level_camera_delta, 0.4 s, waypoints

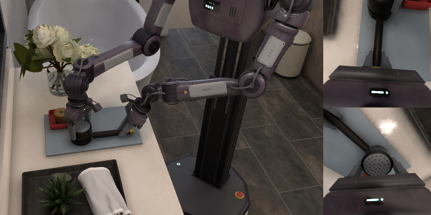R -241 997 1105, 0 100 0, -45 0 -89, 82. L -90 1030 1143, -53 84 -13, -25 0 97, 24. Base. Camera 1057, 4 62 78, 100 -6 0

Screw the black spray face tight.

R500500499500601500489 L500501499500499500489 B500500500
